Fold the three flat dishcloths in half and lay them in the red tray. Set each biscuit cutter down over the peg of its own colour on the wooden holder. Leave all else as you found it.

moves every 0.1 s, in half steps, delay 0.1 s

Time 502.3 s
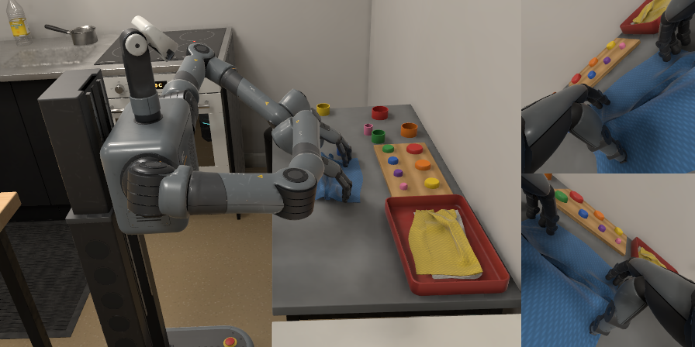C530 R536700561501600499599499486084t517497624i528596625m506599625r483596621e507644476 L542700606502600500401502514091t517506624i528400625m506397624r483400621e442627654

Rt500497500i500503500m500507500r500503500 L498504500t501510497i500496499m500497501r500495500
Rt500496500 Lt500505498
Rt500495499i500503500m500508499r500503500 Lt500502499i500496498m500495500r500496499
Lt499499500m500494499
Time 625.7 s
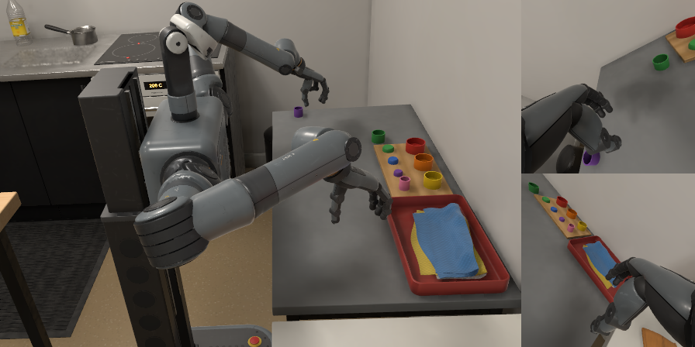C530 R541659478500600500595500532080t516499624i528595625m506595624r483595621e459611404 L535678683500600500410500456047t517485624i526422625m506421625r487460567e440592636

L475508555502494500500
L476508551500494500500
L477506544500494500500
L480506540
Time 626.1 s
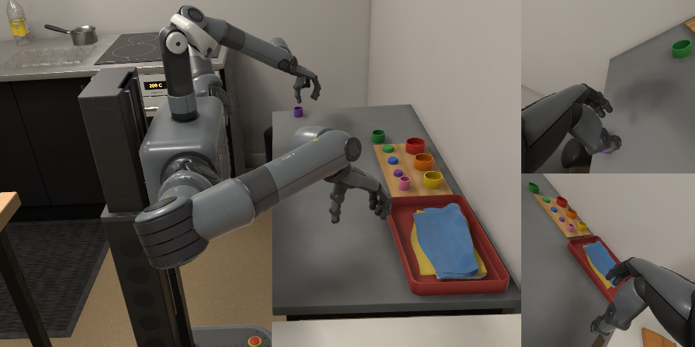C530 R541659478500600500595500532080t516499624i528595625m506595624r483595621e459611404 L531680693500600500412500453047t517485624i526422625m506421625r487460567e440595638

L482508535500496502500
L485510533
L486514529
L489518522
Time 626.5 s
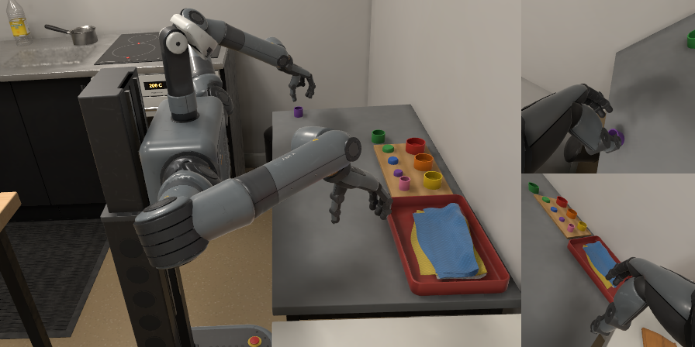C530 R541659478500600500595500532080t516499624i528595625m506595624r483595621e459611404 L527682700499600500413499451047t517485624i526422625m506421625r487460567e440597641

L489520518
L490518516
L494514513
L498510511
